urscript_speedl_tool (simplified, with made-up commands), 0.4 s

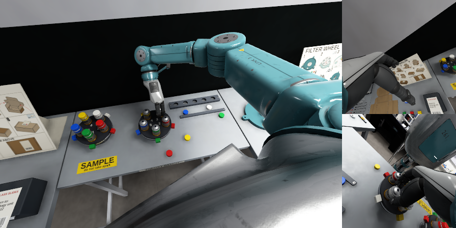R -54 469 370, -1 100 -1, 24 -1 -97, 38, tips 15 20 125, 24 73 126, 6 73 125. L -510 61 90, 0 100 0, 52 0 -85, 96, tips 15 12 123, 21 -106 124, 4 -106 125. Base. Head -31 54. Camera 590, 0 81 59, 100 0 0

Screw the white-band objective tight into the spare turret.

right: speedl(in_tool([-0.001, 0.001, 0.007, -0.02, 0.00, -1.01]), a=5)
right: rq_move(186)
right: set_thumb([0.002, 0.010, -0.002])
right: set_index([0.000, -0.024, 0.000])
right: set_middle([-0.001, -0.023, -0.001])
left: speedl(in_tool([0.000, 0.000, 0.000, 0.00, 0.00, 0.00]), a=5)
left: rq_move(0)
left: set_thumb([0.000, 0.000, 0.000])
left: set_index([0.000, 0.000, 0.000])
left: set_middle([0.000, 0.000, 0.000])
set_base([0.000, 0.000, 0.000])
set_head([0.00, 0.00])
